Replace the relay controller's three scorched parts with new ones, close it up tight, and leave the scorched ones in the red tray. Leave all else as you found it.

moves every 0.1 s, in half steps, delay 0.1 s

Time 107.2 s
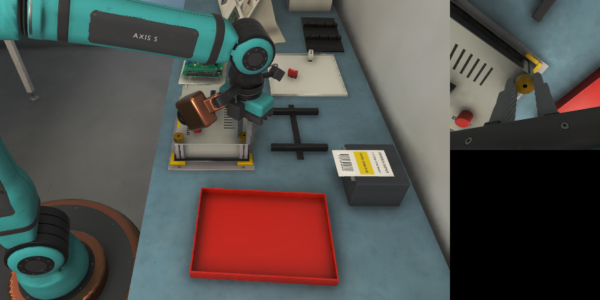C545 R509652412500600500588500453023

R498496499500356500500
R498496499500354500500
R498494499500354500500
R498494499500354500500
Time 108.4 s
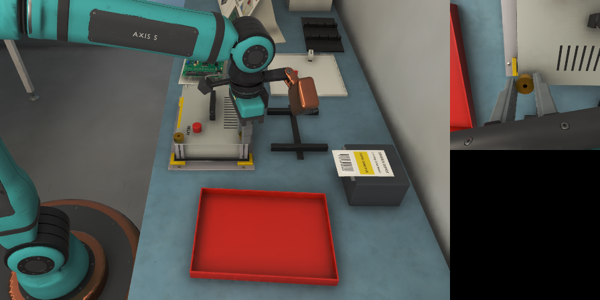C545 R509651412500600499467500594023

R498498499502356501500
R498498499502372501500
R498496499502416501500
hold
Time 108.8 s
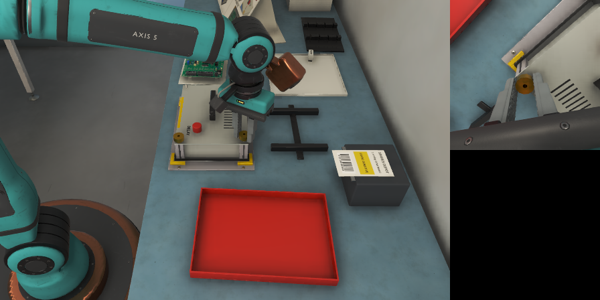C545 R509651412500600500409500542023

hold
R498498499500498500500
hold
hold
R514476479501532498500
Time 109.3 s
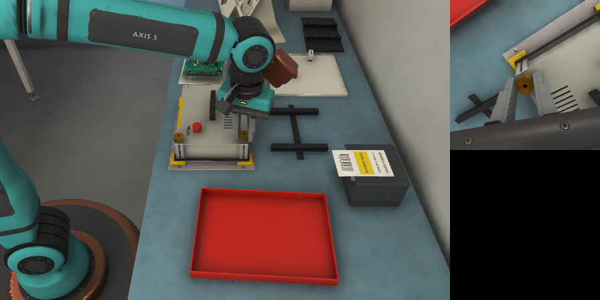C545 R509651412500600500406500533023

R532460458501568498500
R561462426501604498500
R576488408498620499500
R572536413497628501500
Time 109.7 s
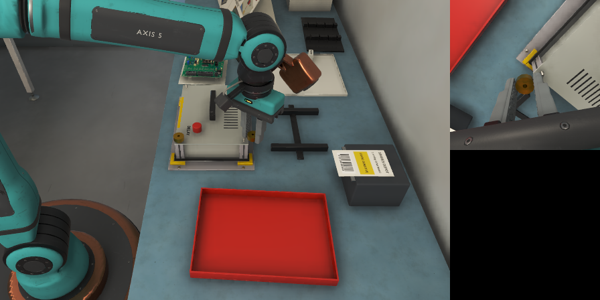C545 R516646403500600501431500573023

R555576431497632501500
R532598458498634499500
R515600478498632499500
R505582493498616499500
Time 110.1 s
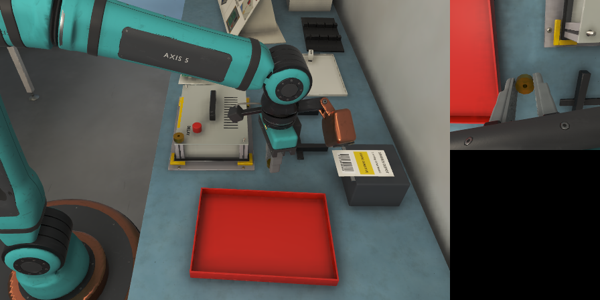C545 R524658394500600500491500600023

R501558498498594499500
R498532499498560499500
hold
R498504499500510500500
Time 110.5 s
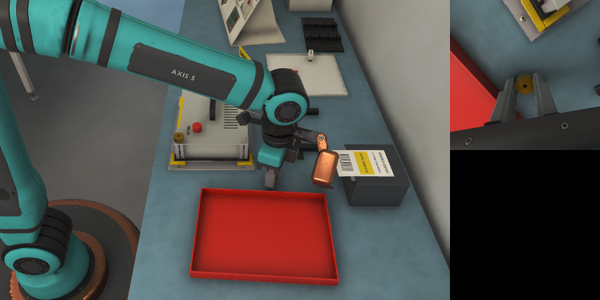C545 R524668394500600500541501591023

hold
hold
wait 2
R498498499501500498519
hold
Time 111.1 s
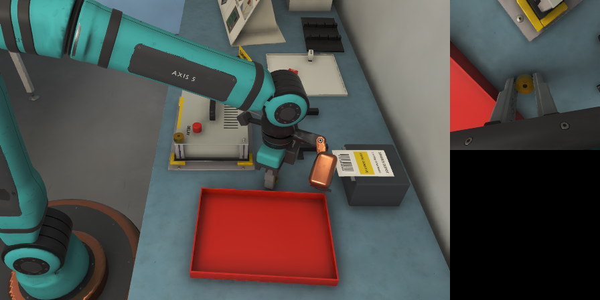C545 R524668394499600500543501590023

hold
R497496501500500500500
hold
hold
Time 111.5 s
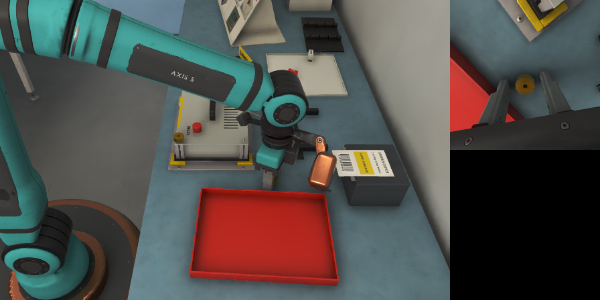C545 R524668394500600500543500590042

R498498499
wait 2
R498462499500516500500
R494424500500536500500
R481386506500564500500
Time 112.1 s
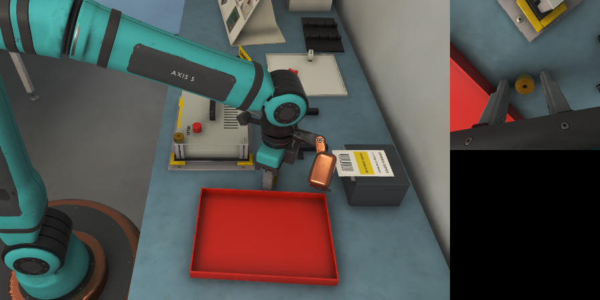C545 R524666394500600500546500589042

R464374512500584500500
R434382523500598500500
R410400531500604500500
R381430540500606500500
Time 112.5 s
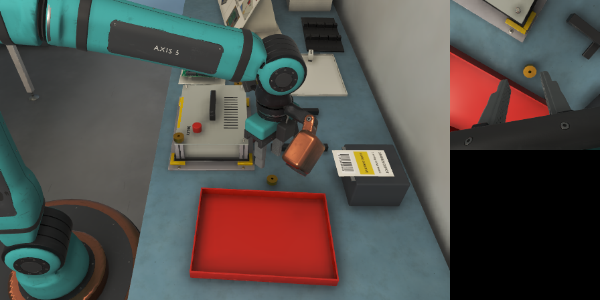C545 R518646396500600500582500558042

R366456547500606500500
R356480550501606503500
R354494551501604503500
R354504549501604503500
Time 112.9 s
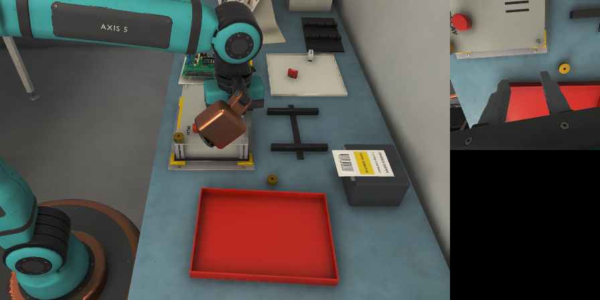C545 R496639404501600500600499500042

R361516548501604503500
R388540538502606501500
R420564528502602501500
R453572517502580501500
